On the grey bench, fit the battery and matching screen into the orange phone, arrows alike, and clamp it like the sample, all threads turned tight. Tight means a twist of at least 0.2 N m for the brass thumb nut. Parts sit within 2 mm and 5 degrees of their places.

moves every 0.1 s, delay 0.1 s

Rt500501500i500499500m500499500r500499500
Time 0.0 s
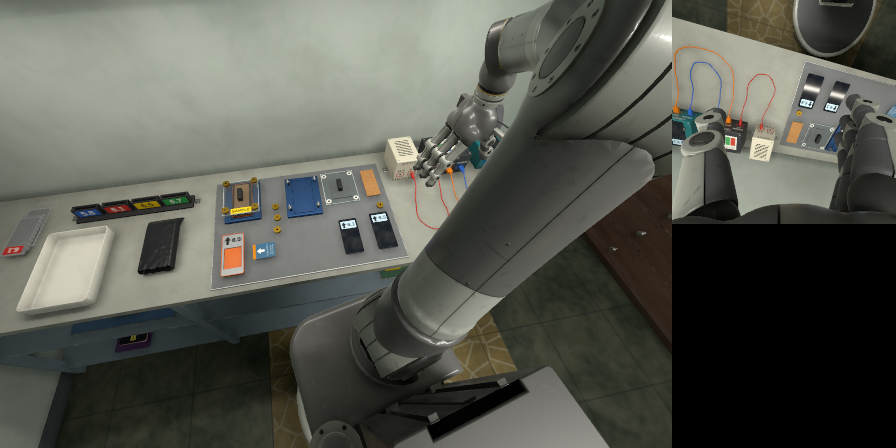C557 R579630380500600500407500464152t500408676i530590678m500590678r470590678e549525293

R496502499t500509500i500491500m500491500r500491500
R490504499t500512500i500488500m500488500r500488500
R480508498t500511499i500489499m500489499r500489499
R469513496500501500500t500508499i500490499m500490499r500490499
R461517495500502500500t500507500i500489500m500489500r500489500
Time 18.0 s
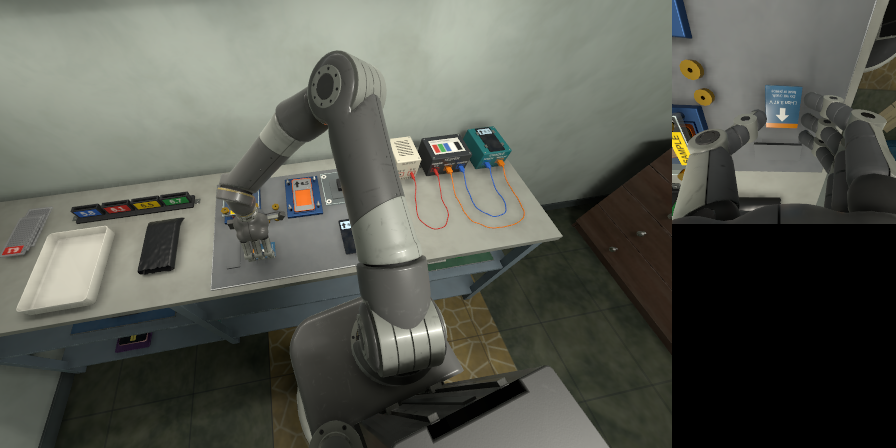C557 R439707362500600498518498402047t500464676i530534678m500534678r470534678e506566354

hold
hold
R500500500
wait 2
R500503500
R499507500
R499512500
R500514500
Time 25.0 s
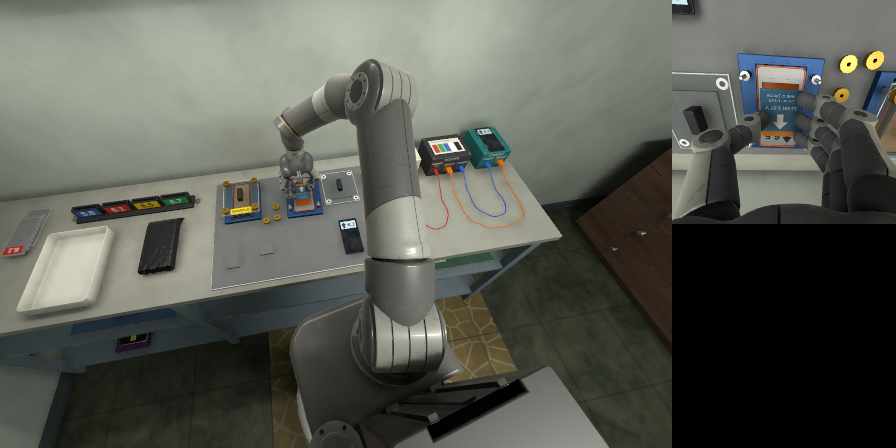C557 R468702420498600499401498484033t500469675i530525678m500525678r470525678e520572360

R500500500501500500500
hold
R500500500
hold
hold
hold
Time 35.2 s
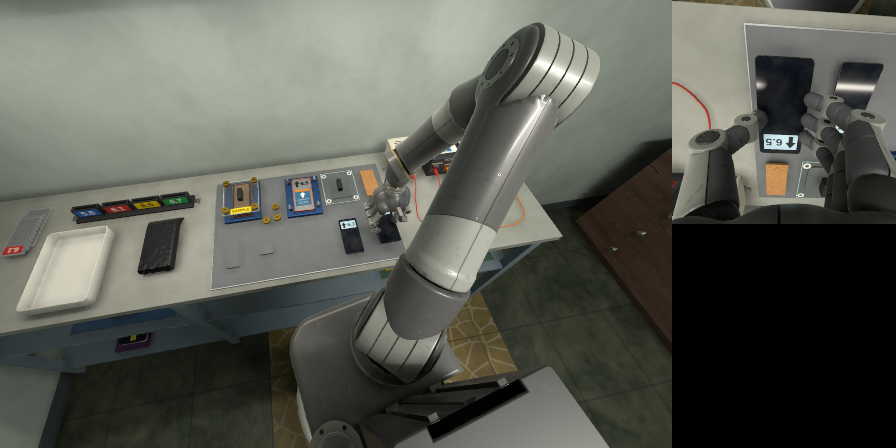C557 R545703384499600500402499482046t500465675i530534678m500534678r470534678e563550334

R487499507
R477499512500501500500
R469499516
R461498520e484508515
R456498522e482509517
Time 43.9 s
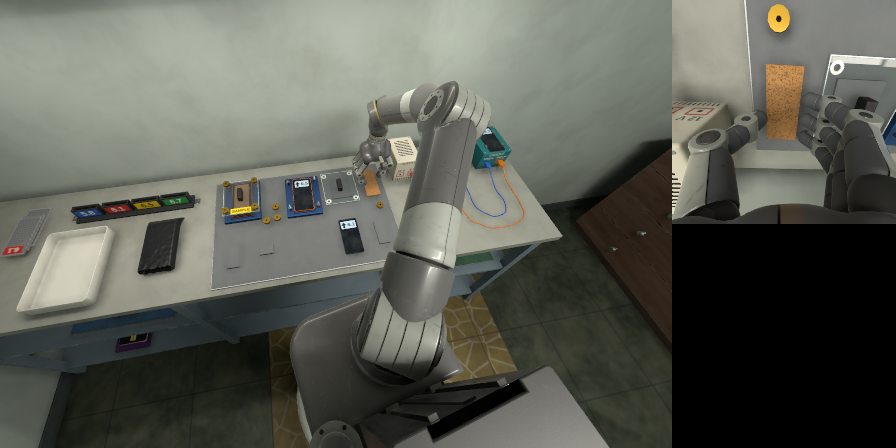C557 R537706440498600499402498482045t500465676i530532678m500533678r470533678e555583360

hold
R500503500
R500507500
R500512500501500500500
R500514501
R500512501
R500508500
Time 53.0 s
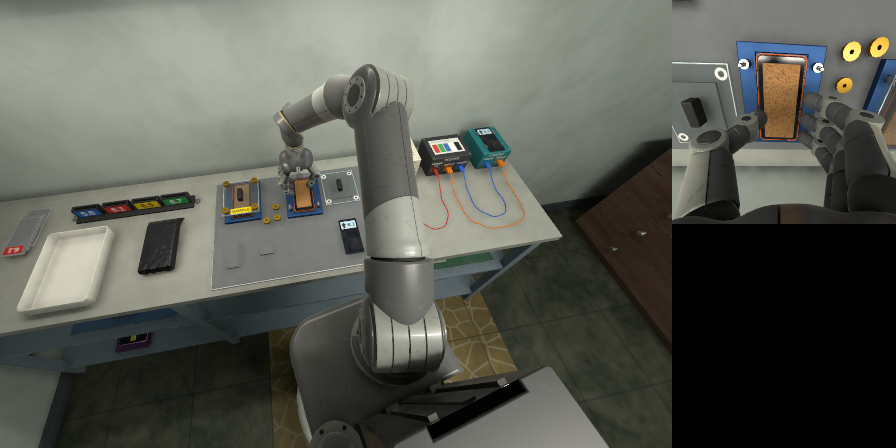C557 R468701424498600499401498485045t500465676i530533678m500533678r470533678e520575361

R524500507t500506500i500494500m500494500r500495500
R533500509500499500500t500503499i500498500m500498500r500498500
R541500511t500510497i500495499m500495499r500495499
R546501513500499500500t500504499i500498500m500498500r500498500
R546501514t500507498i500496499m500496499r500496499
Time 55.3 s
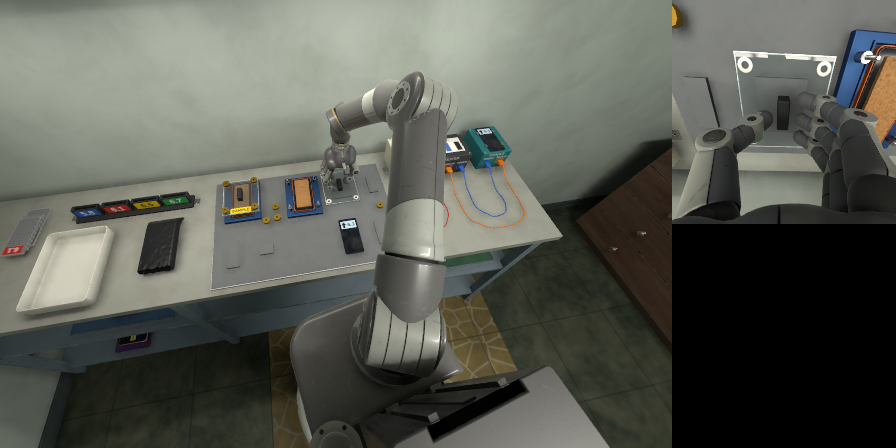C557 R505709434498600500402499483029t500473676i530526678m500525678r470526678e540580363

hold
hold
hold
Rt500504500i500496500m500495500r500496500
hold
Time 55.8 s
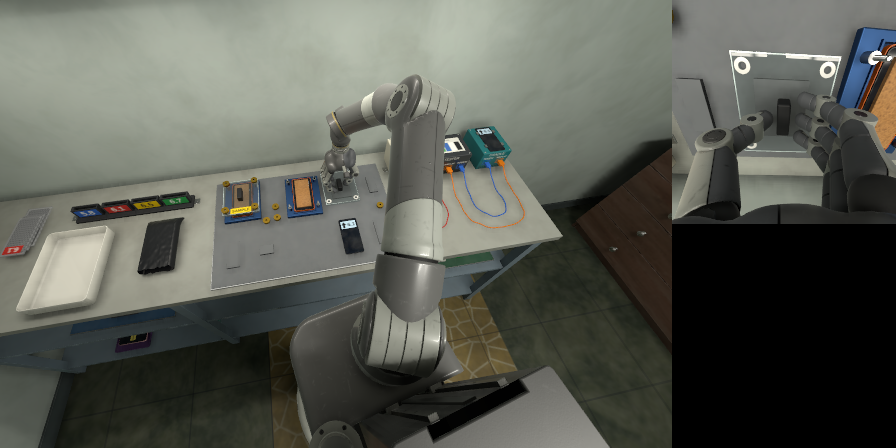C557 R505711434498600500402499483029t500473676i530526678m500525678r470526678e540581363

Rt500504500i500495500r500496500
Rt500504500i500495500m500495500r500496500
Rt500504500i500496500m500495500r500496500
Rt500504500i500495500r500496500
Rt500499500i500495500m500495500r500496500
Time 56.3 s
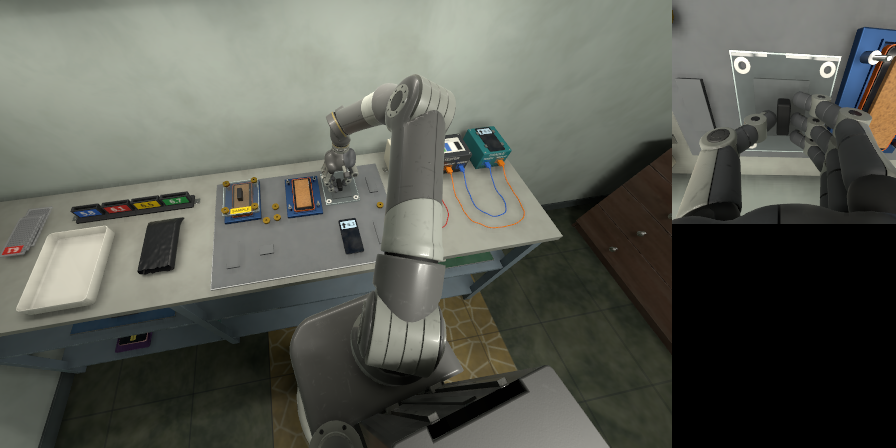C557 R505711434498600500402499483017t500478676i530519678m500518678r470520678e540581363

Rt500499500m500501500r500496500
Ri500499500m500501500r500496500
Ri500501500m500501500r500496500
Rr500495500
Rt500503499i500498499m500498499r500499499
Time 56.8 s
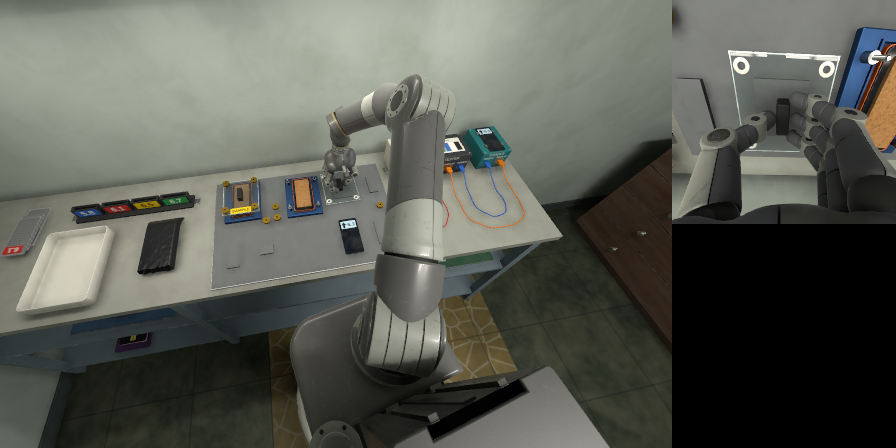C557 R505711434498600500402499483018t500477676i530516678m500518678r470515678e540581363

Rt500508498i500495499m500495499r500498499
Rt500509497m500495498
Rt500507498m500497499
Rt500508497i500496498m500496498r500496498
R500499500t500509496i500495498
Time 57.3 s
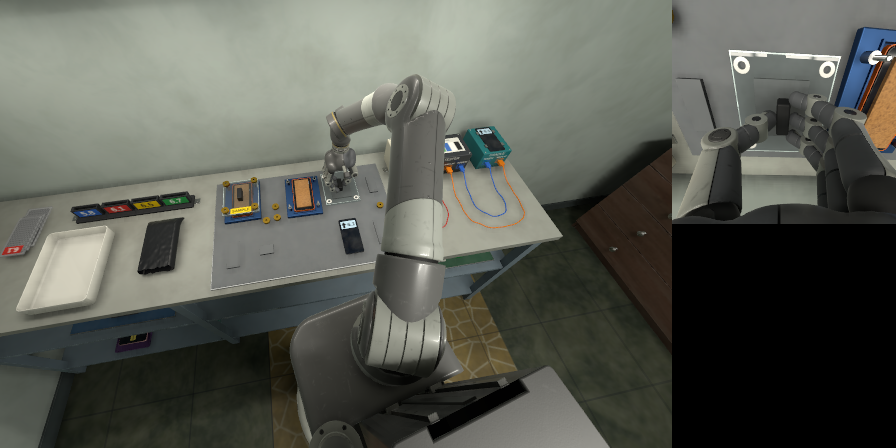C557 R505711434498600500402499483014t500479676i530515678m500516678r470514678e540581363

R500497500
R500494500t500509497m500495499r500495499
R500491500t500510496i500494498m500494498r500494498
R500488500t500512496i500493498m500493498r500493498
R500484500t500513495r500493497
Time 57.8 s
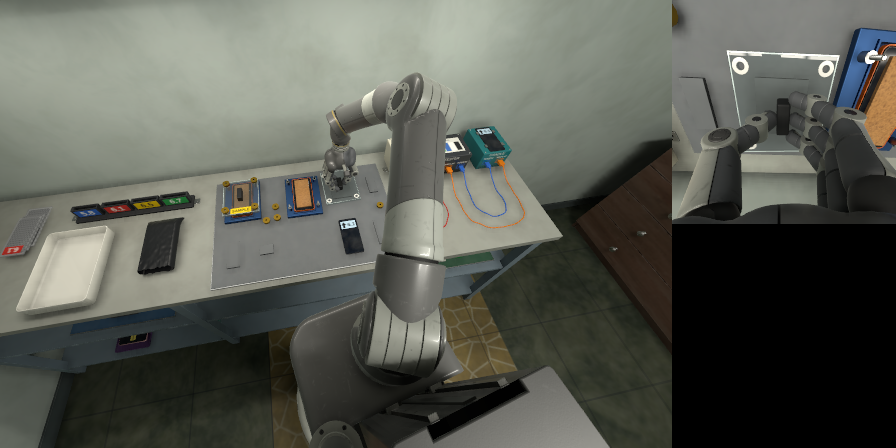C557 R505709434498600500402499483014t500479675i530515678m500516678r470514678e540579363

R500483500
R500484500i500493497
R500488499
R500490500
R500494500
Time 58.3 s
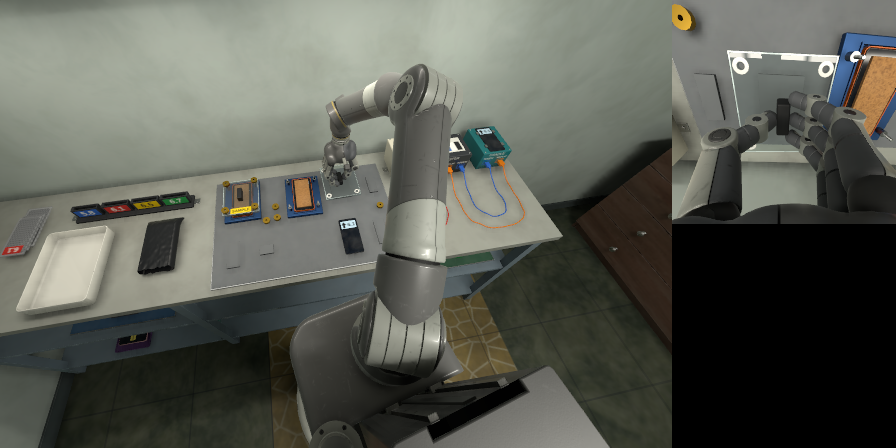C557 R505701434498600500402499483013t500480675i530514678m500516678r470514678e540575360

R500497500
hold
hold
R495496499
R489493497
R479493493
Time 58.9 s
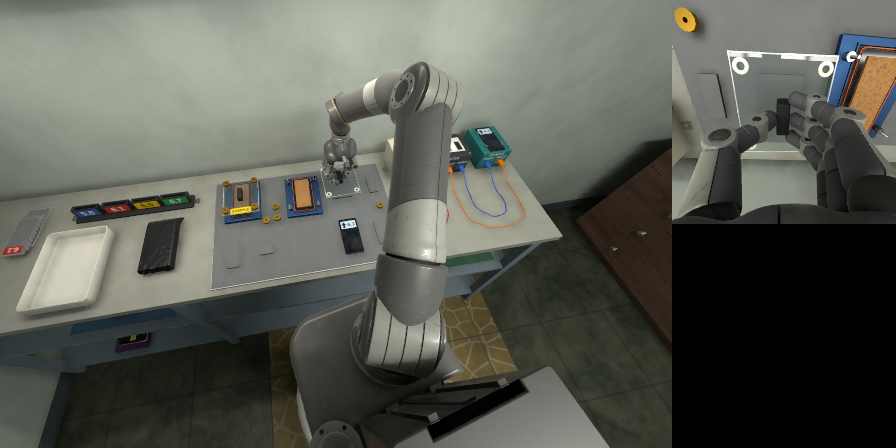C557 R504698434498600500402498483013t500480675i530514678m500516678r470514678e539573360

R469495490
R459496488500501500500
R454497487500502500500
R454499487e477501502
R457500487500501500500
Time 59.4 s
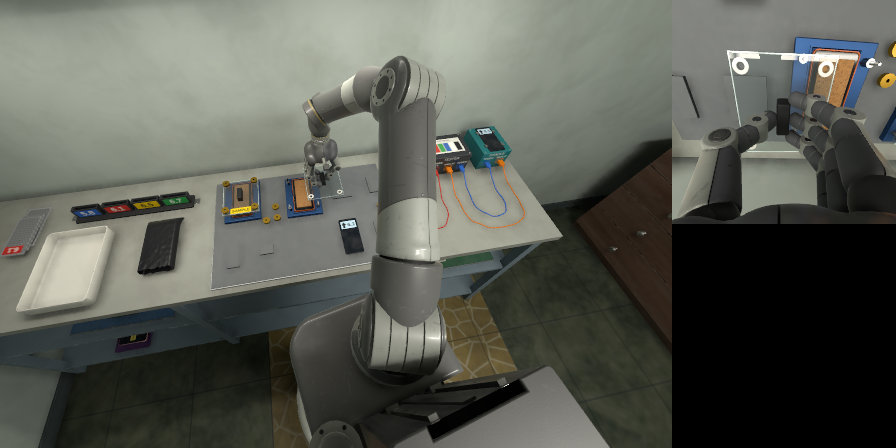C557 R486697429498600500401499484013t500480675i530514678m500516678r470514678e530571359

R465501490500501500500
R474502492
R486503496
R495503499
R499501500
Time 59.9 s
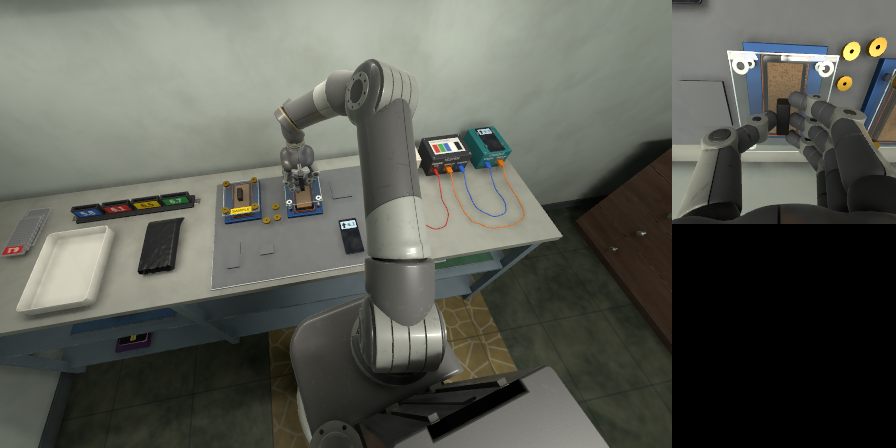C557 R469698424499600500401499486013t500480675i530514678m500516678r470514678e521572360

hold
hold
hold
hold
R500499500500501500500
hold
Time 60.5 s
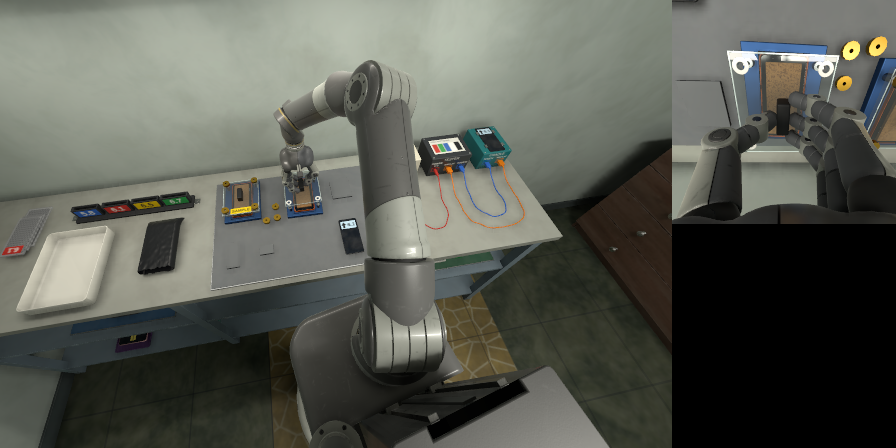C557 R469699424499600500401499486013t500480675i530514678m500516678r470514678e520573360

hold
R501501500
R501504499
R500508499
R500510500
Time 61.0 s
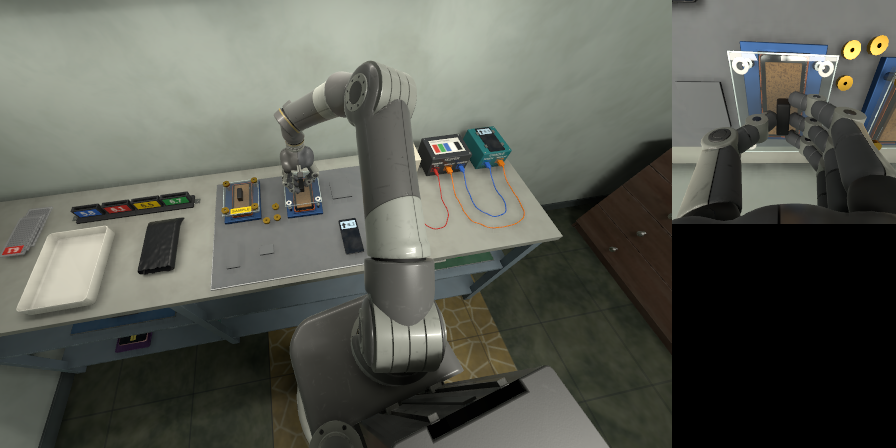C557 R469700424499600500401499486013t500480675i530514678m500516678r470514678e520574361

R500510500
R500509500
R500506500
R500503500
hold
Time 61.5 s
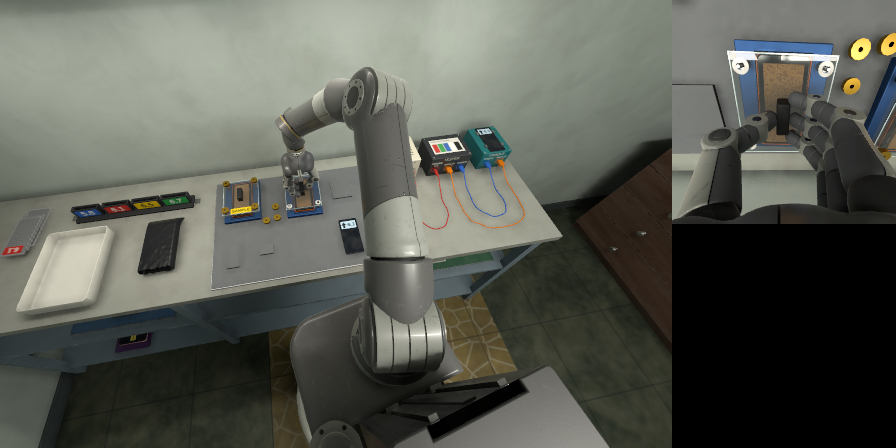C557 R469705424499600500401499486013t500480675i530514678m500516678r470514678e520576362

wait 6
R500500499t500506498i500496499m500496499r500497499
Rt500501500i500499500m500499500r500499500
Rt500499500i500502500m500502500r500502500
Rt500498500i500503500m500503500r500503500
Rt500496500i500504500m500504500r500504500
Rt500494500i500509500m500506500r500509500
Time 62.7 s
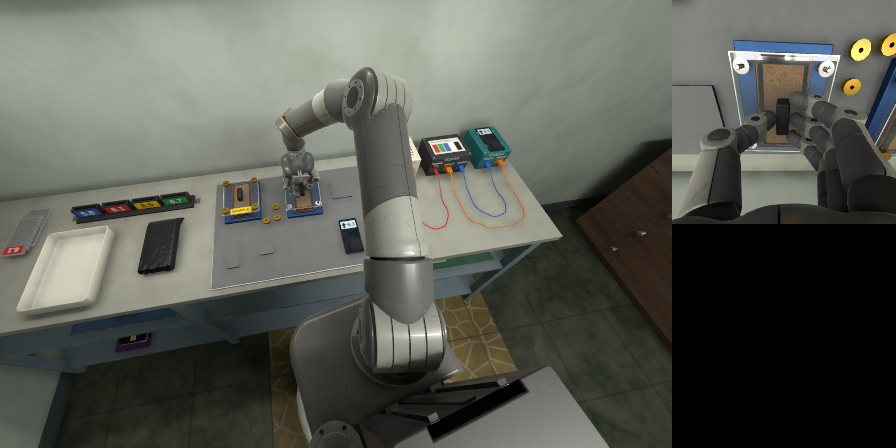C557 R469705424499600500401499486018t500477676i530516678m500518678r470516678e519576362

Ri500507500m500506500
Rt500499500m500504500
Ri500502500
Rt500501500
R500499500
R500496500
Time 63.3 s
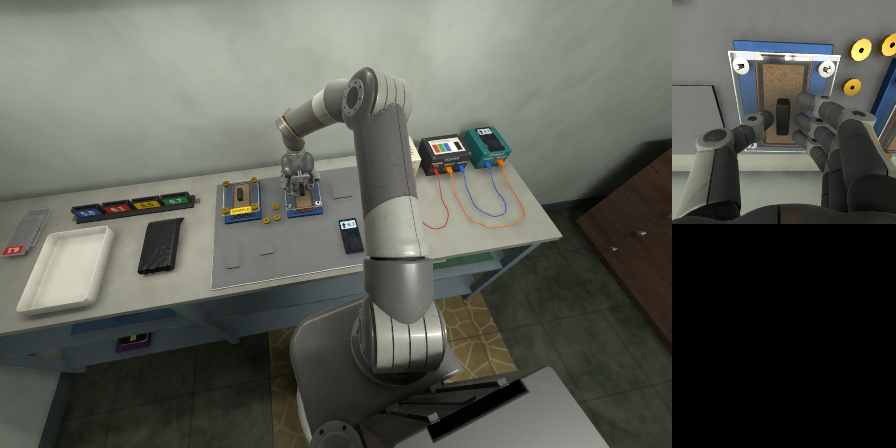C557 R469705424499600500401499486028t500473676i530524678m500524678r470524678e519576362

R500491500
R500487500
R500485500
R500486500
R500490500
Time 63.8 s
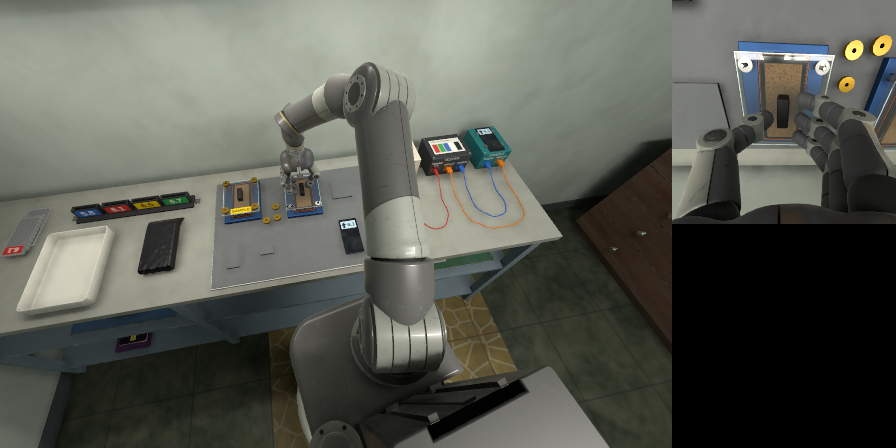C557 R469700424499600501401499486028t500473676i530524678m500524678r470524678e520573361

hold
hold
hold
hold
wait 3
R498500499499498500500t500496500i500504500m500504500r500504500
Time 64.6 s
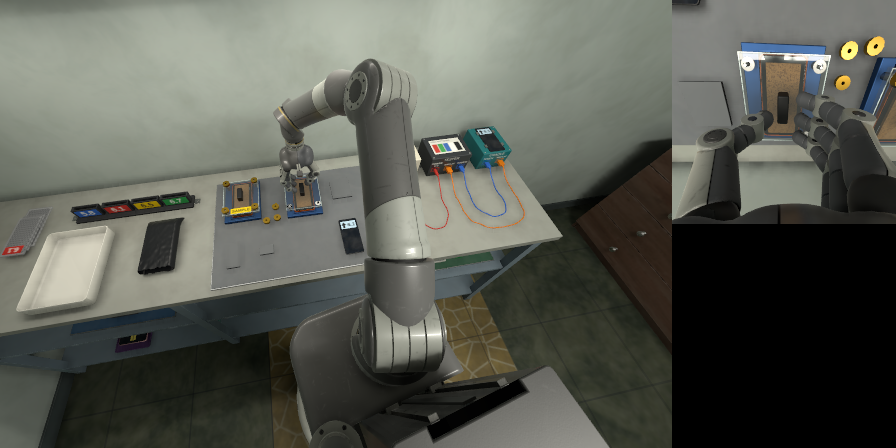C557 R469698424499600500401499486028t500473676i530524678m500524678r470524678e520572360

R496500498499495500500
R493500497500491500500
R491500495500488500500m500502500
R490500494500486500500i500501500
R489501494500484500500
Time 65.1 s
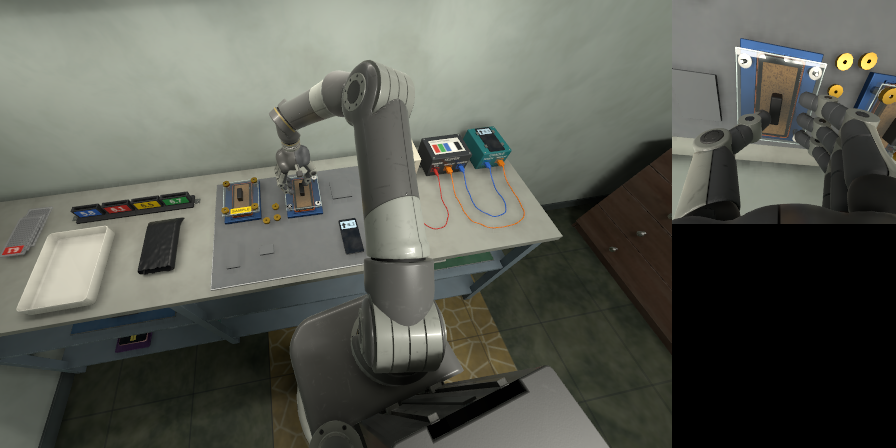C557 R465698422499600499404498471035t500470676i530528678m500528678r470528678e519573360

R489501494500483500500
R488500495500483500500
R488500494500483500500
R489501494500483500500
R489501494500483500500e499504502
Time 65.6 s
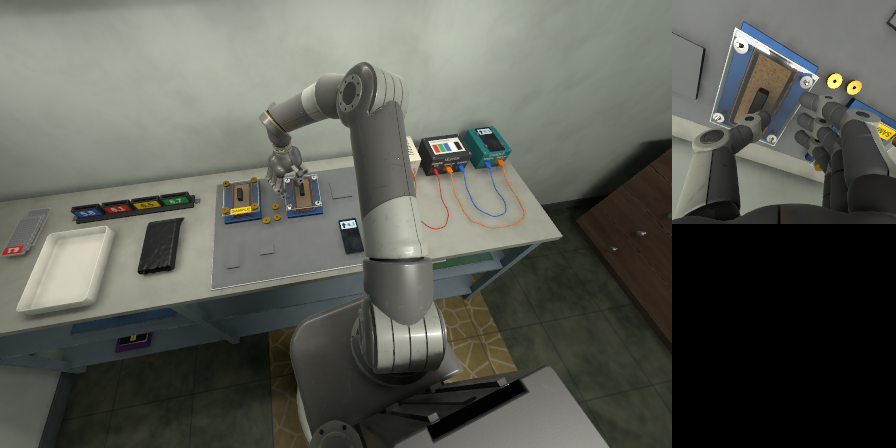C557 R458698418499600499421499439036t500470676i530528678m500529678r470528678e517574361

R488500494501483500500e498504502
R488501494501483500500
R488501494500483500500
R488501494500483500500
R488502495500483500500
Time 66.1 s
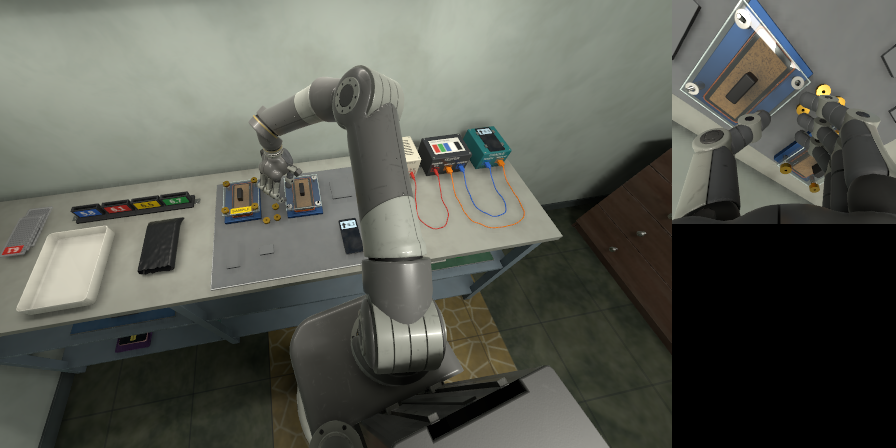C557 R452698415499600499443499418036t500470676i530528678m500529678r470528678e516576361

R489503494500483500500
R490504494500483500500
R490506494500483500500
R490507495500483500500
R491508496500483500500
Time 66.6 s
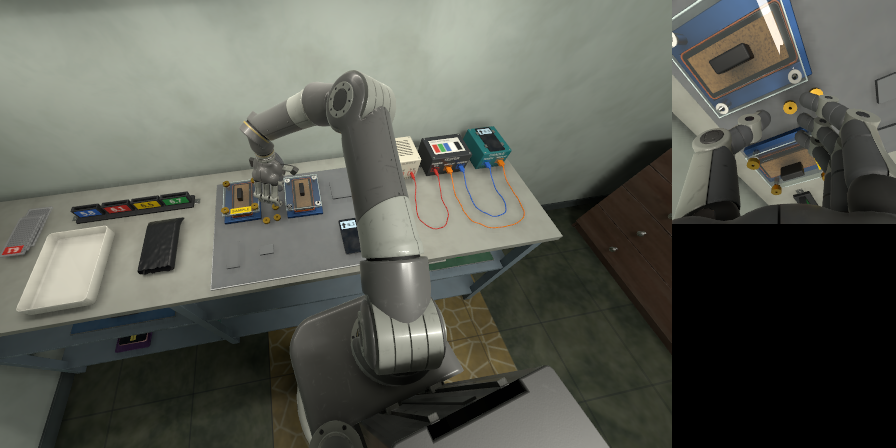C557 R446701412500600499473499404036t500470676i530528678m500529678r470528678e513578362

R493510496501484500500
R496512497501488500500
R498513499500492500500
R499511500
R499508500
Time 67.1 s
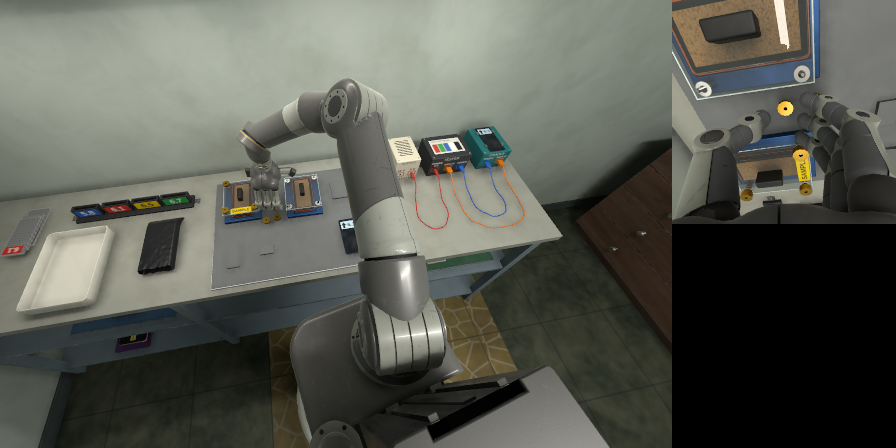C557 R443708411500600499496499400036t500470676i530528678m500529678r470528678e510583364

R500503500
hold
hold
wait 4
R500503499
R500507498
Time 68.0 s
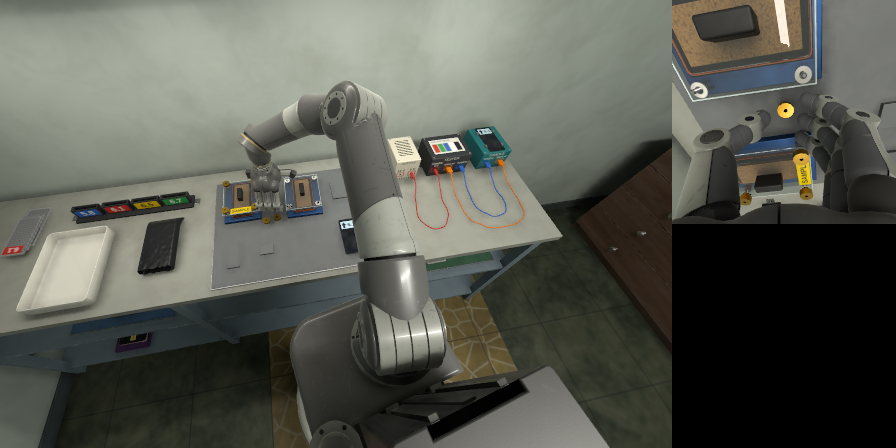C557 R443709411500600500496500400036t500470676i530528678m500529678r470528678e510584364

R500512498
R500515499t500504500i500496500m500496500r500496500
R500513500t500505500i500495500m500495500r500490500
R500508500t500505500i500495500m500495500r500496500
Rt500505500i500495500m500495500r500495500
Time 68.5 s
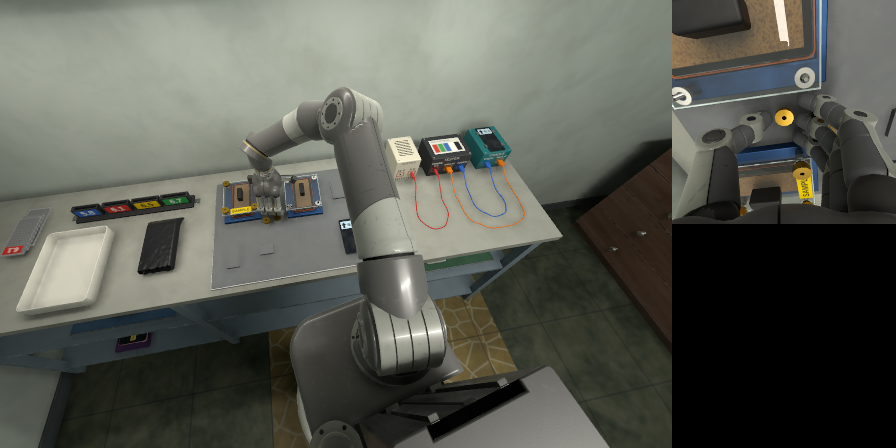C557 R443715410500600500496500400028t500474676i530524678m500524678r470522678e509588365

Rt500505500i500495500m500495500r500497500
Rt500505500i500495500m500495500
Rt500502499i500500499m500499499r500500499
Rt500504498i500500499m500498498r500500499
R500501500500499500500t500504498
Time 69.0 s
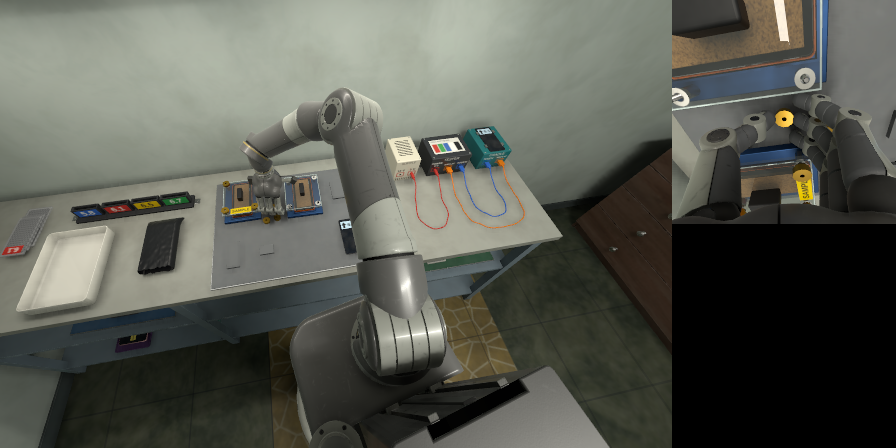C557 R443715410500600500496500400023t500476676i530520678m500523678r470519677e509588365

Rt500505498i500498500m500495499r500498500
Rt500504499
R500498500
R500496500
R500493500m500494498
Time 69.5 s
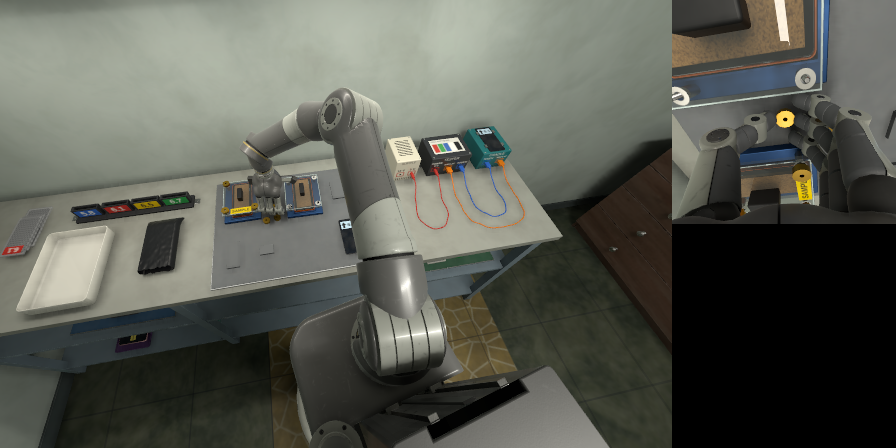C557 R443715410500600500497500400022t500478675i530518677m500523678r470518677e509587365

R500490500
R500487500e506494499
R501484500e506493499
R501484500e504490497
R500486500
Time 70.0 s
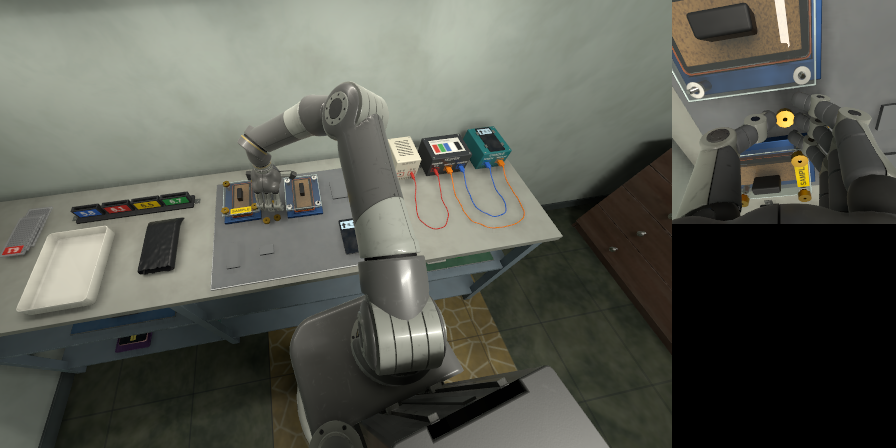C557 R443708410500600500497500400022t500478675i530518677m500523678r470518677e510584364

R500490500
R500493500
R500496500
hold
hold
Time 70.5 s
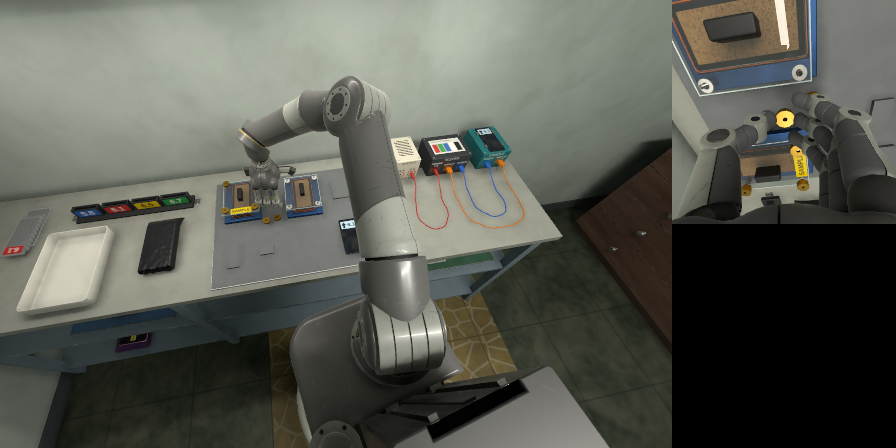C557 R443704410500600500496500400022t500478675i530518677m500523678r470518677e511581363

hold
R502499506500499500500
R505498514500497500500
R509496524500494500500
R512495533500492500500
R515494540500490500500
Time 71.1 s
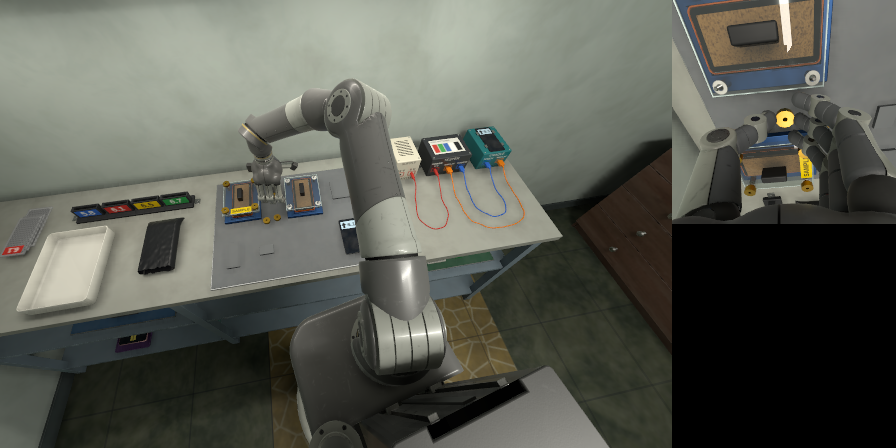C557 R445703416500600500502500400022t500478675i530518677m500523678r470518677e512583364

R516494542500489500500
R513495536501491501500
R509498527501494500500
R505501516
R502504507
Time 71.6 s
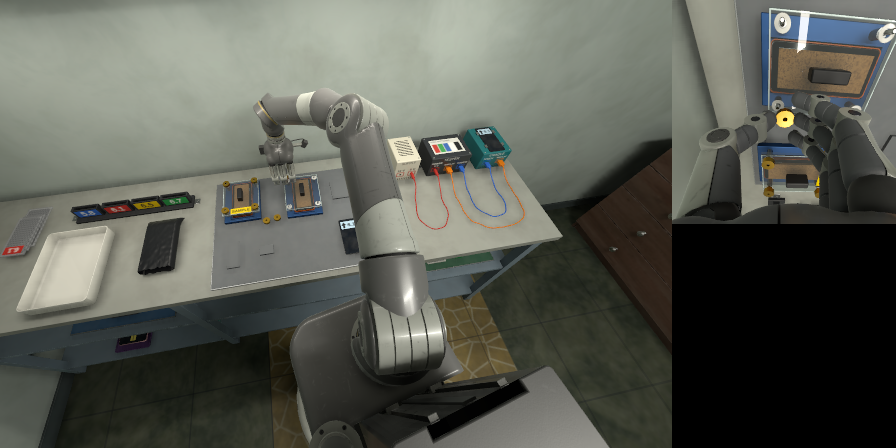C557 R453701436500600499518499402022t500478675i530518677m500523678r470518677e511593367

hold
hold
hold
hold
hold
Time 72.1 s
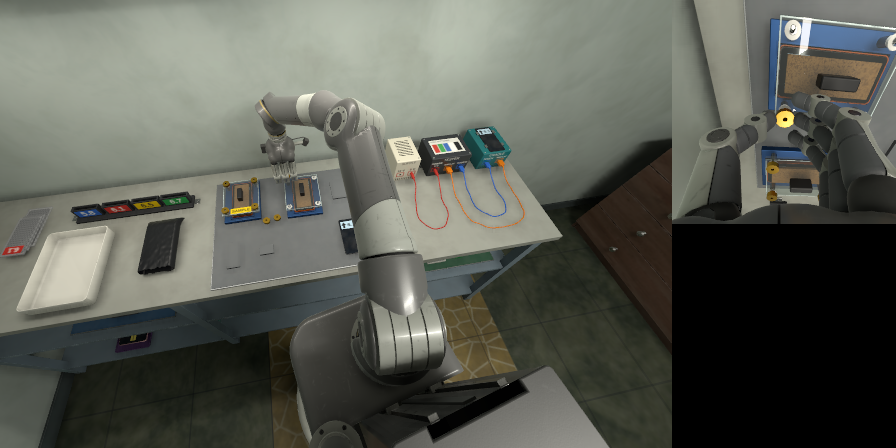C557 R453702438500600500519500402022t500478675i530518677m500523678r470518677e511595367

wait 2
R500501500
R500502501
R500503500
R500503500
R500504500
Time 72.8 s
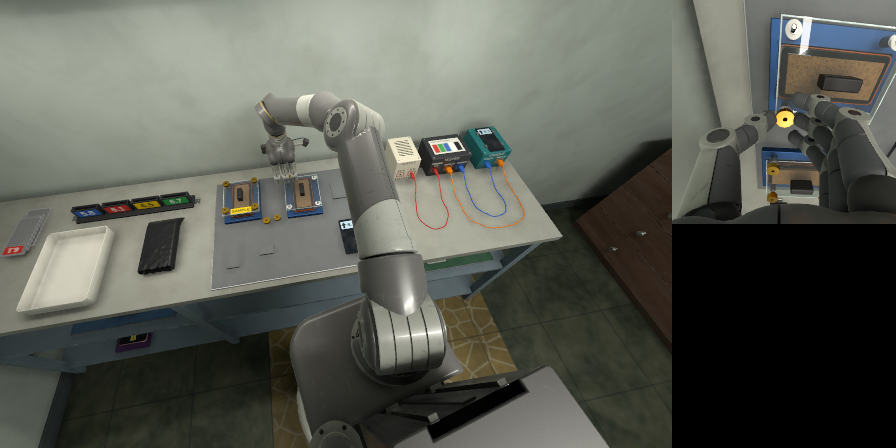C557 R453703438500600500519500402022t500478675i530518677m500523678r470518677e511595367

R500504500
R500505500
R500505500
hold
Rm500493498
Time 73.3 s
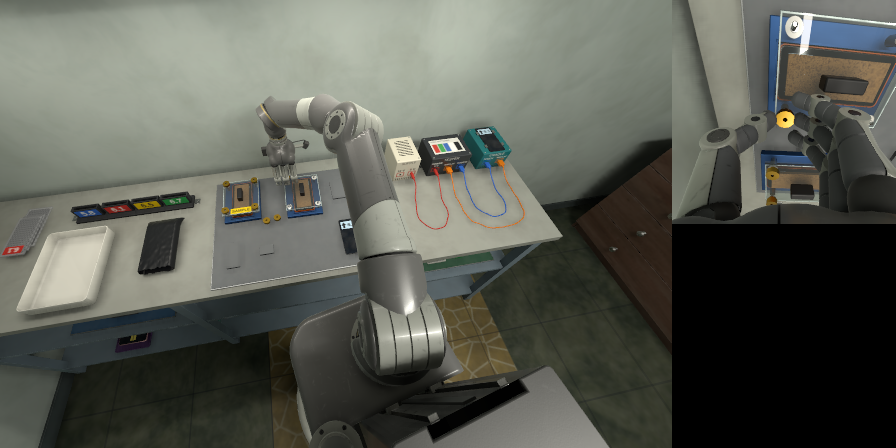C557 R453705438500600500519500402022t500478675i530518677m500523678r470518677e510597368

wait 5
R500500500500520501500t500506499i500498500m500492498r500498500
R501501500500541501500t500507498i500498499m500491497
R501501500500547500500i500498499r500497499e499498499
R500500499500548500500t500507498i500498499m500490497
R500501499500548500500
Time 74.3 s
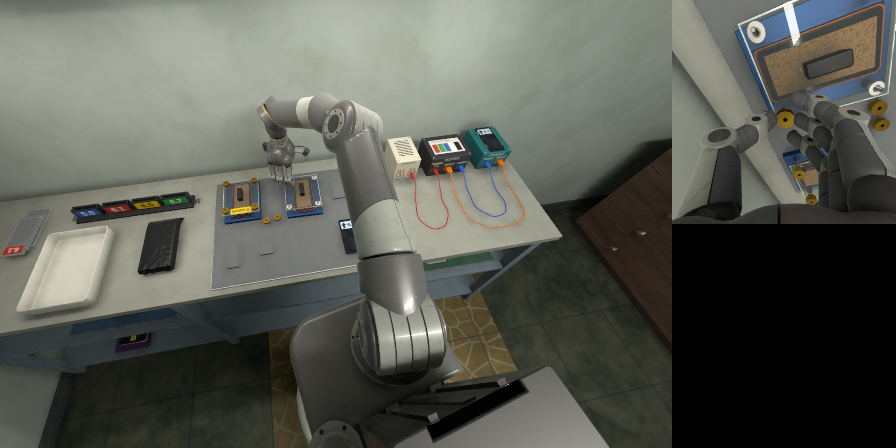C557 R453705438500600500470500405021t500479675i530516677m500523678r470516677e510596368

R500500499500548500500
R500500499499548500500
R500501499499548500500
R500501499500548500500e495496498
R500500499500548500500
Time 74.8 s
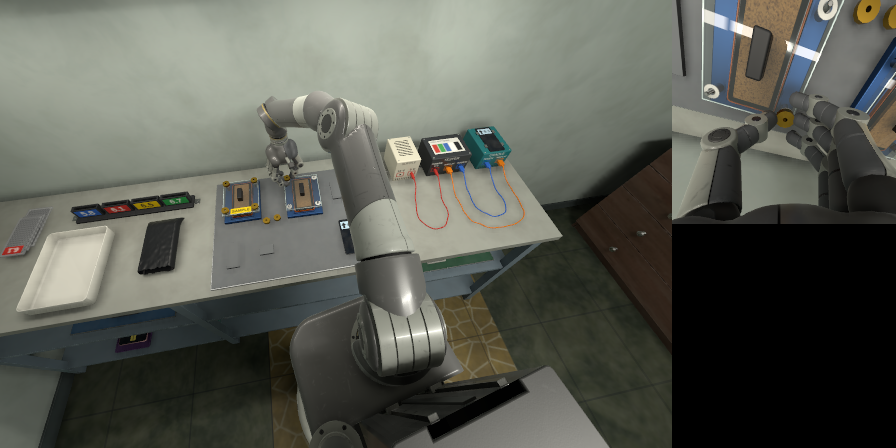C557 R454705438500600500403500476020t500479675i530515676m500522678r470515676e506593366

R499500499500549500500
R499501499500550500500
R499501499500550500500e495498498
R499501499500550500500
R499501500500551501500
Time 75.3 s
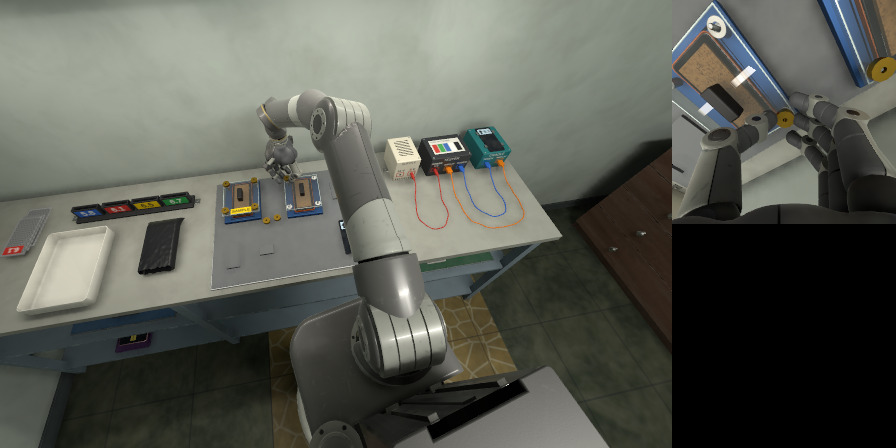C557 R454705437500600500418500558020t500479675i530515676m500522678r470515676e504591365

R498501500500551501500
R499500500500550500500
R498501500500550500500
R498501501500551500500
R499500501500550500500
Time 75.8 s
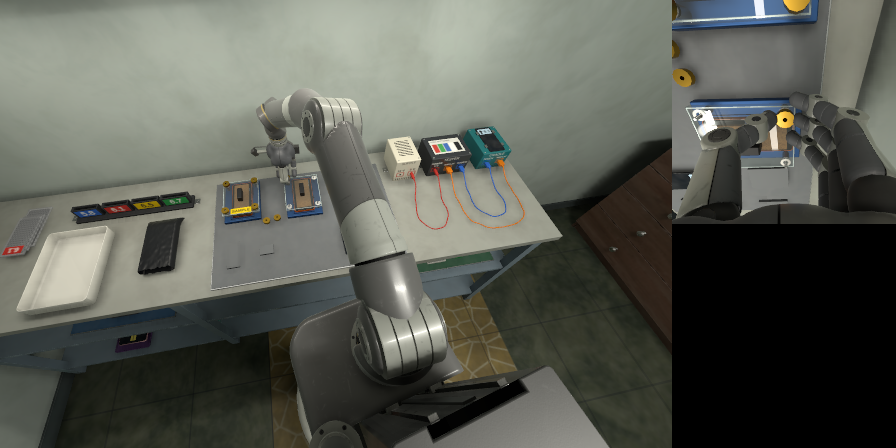C557 R453706437500600500502500600020t500479675i530515676m500522678r470515676e498589363

R499501501500550500500e493500497
R499501501500551500500
R500500501500551501500
R499500501500550500500
R500501501500550500500
